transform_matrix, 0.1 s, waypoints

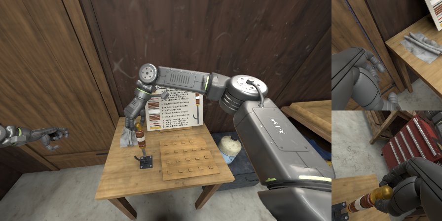R 462 29 297, 1 0 -100, -58 82 0, 20, tips 13 23 104, 20 54 105, 5 56 105, -8 34 54, -18 33 49. L 523 370 201, -9 -33 -94, -97 26 0, 26, tips 13 -13 91, 13 -66 91, 6 -37 63, -8 -33 55, -18 -33 50. Base. Camera 138 -16 623, 76 -16 -62, -21 -98 0
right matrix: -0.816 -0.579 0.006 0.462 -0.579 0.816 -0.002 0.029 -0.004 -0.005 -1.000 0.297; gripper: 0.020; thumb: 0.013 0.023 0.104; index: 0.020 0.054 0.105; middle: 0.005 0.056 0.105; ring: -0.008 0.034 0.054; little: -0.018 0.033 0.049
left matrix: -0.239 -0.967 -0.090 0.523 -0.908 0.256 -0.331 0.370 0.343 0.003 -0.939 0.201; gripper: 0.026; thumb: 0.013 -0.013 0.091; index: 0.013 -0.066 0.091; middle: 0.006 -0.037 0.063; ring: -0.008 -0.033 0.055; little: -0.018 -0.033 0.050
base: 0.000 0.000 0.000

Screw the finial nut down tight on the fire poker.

right matrix: -0.966 -0.256 0.015 0.462 -0.256 0.967 0.000 0.029 -0.015 -0.004 -1.000 0.298; gripper: 0.005; thumb: 0.014 0.041 0.098; index: 0.018 0.043 0.102; middle: 0.004 0.047 0.102; ring: -0.008 0.034 0.052; little: -0.017 0.033 0.047
left matrix: -0.239 -0.967 -0.088 0.523 -0.907 0.255 -0.336 0.369 0.348 0.000 -0.938 0.201; gripper: 0.025; thumb: 0.013 -0.014 0.091; index: 0.013 -0.066 0.092; ring: -0.008 -0.034 0.055
